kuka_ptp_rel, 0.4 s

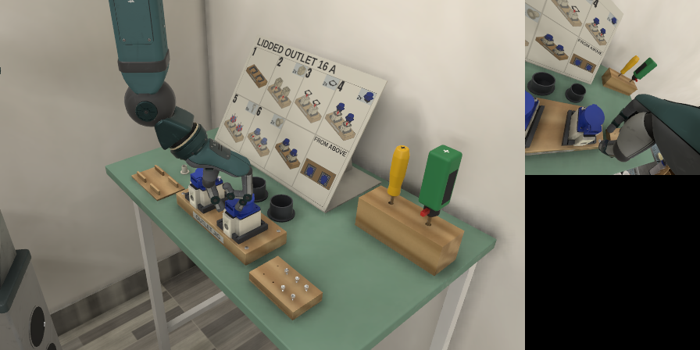R joints 95 57 123 -37 0, 36 -456 115, 0 0 -100, -9 -100 0, 8, tips 15 30 124, 15 63 125, 7 44 74. Torso joints 838. Base. Camera -639 -424 608, 84 -11 -54, -13 -99 1

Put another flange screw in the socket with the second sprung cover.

PTP_REL {A1 -0.12, A2 1.63, A3 -0.65, A4 -1.00, A5 0.10}
GRIP(8.6)
